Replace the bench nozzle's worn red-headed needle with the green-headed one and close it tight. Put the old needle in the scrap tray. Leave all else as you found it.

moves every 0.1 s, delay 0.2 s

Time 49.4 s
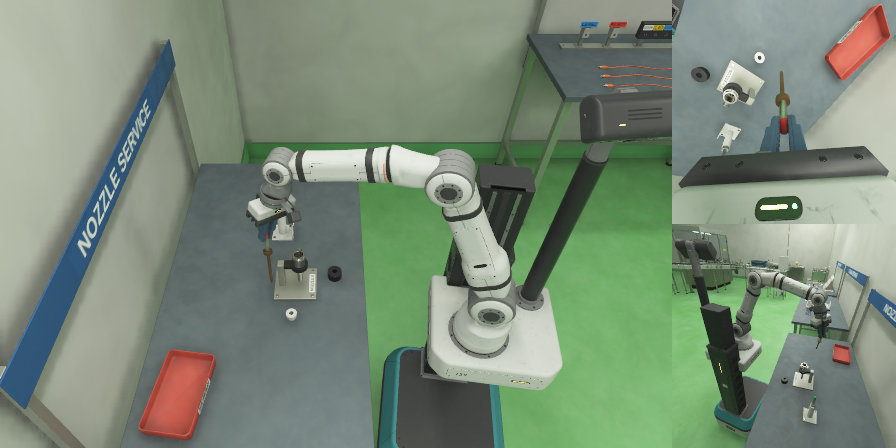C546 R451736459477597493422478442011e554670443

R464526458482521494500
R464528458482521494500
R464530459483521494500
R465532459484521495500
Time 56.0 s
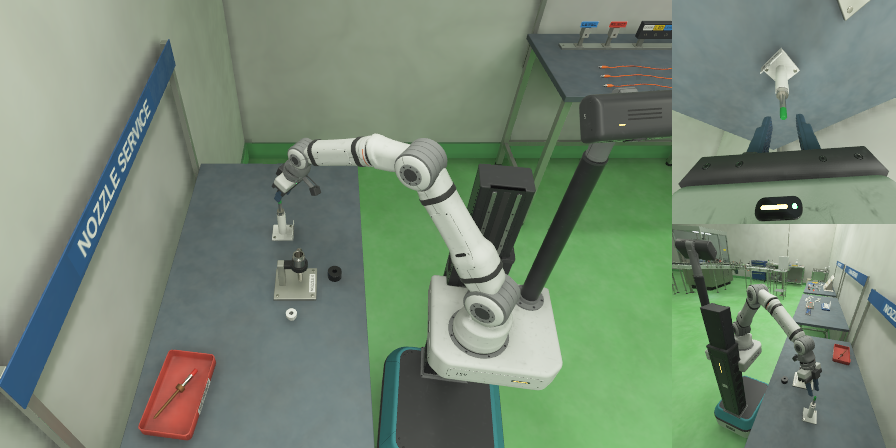C546 R457766537465590525441499419034e548681471

hold
R499501500500500500494
R497507501
R494513502
R492518504
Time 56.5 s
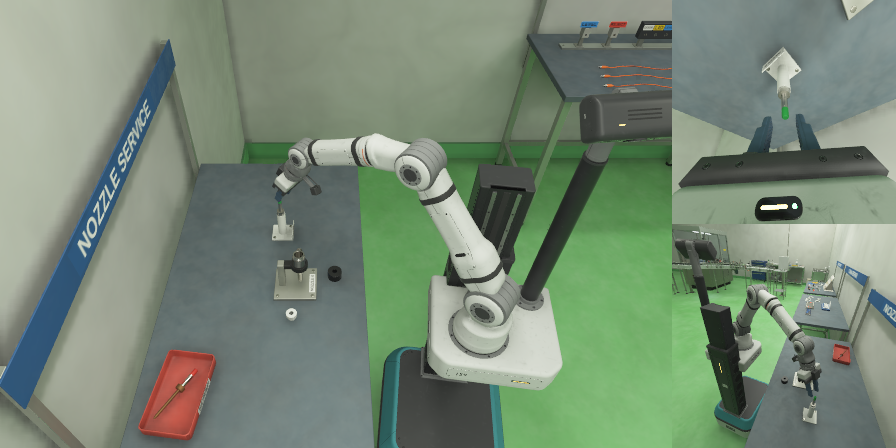C546 R457767537465590525441500419028e547682471

R492519504
R494516504
R496511503
R498505501
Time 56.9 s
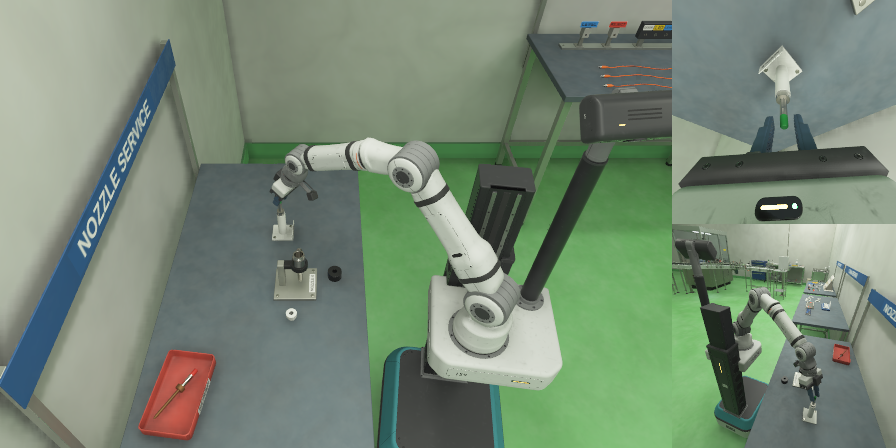C546 R454774539465590525441500419028e544686474

hold
hold
R500500500500500500472
hold
hold
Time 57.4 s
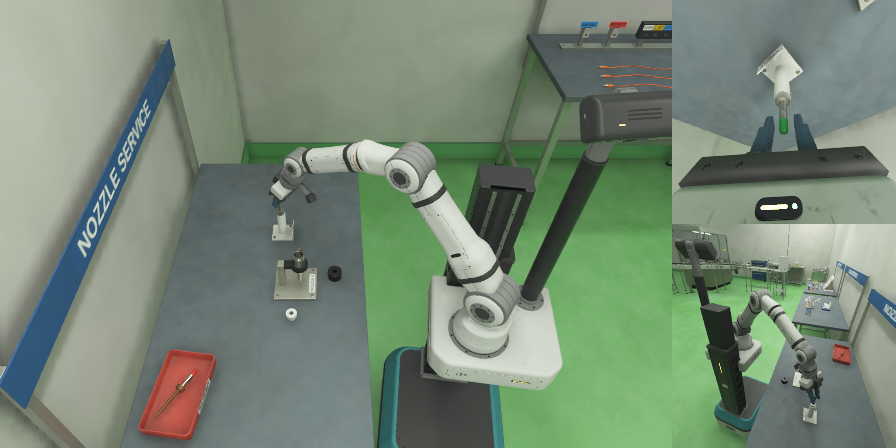C546 R453775539465590525441500419028e543686474

hold
hold
hold
hold
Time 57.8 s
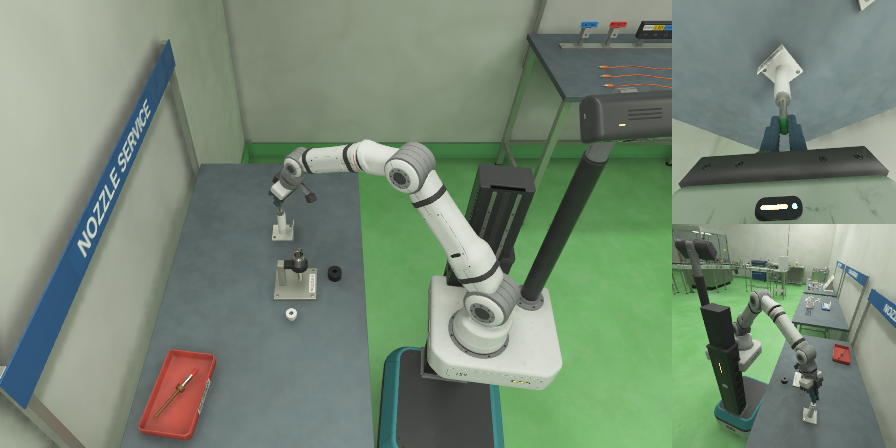C546 R453775539465590525441500419011e543686474

hold
R500488500
R500476500
R500464500
R500460500
R500456500
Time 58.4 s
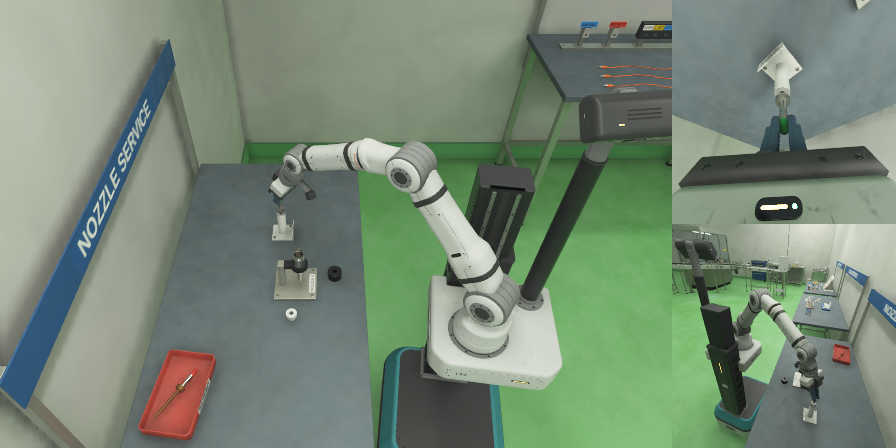C546 R453769539465590525441500419011e545684473

R500455499
R501452498501498500500
R502451493501496500500
R506456480500494500500
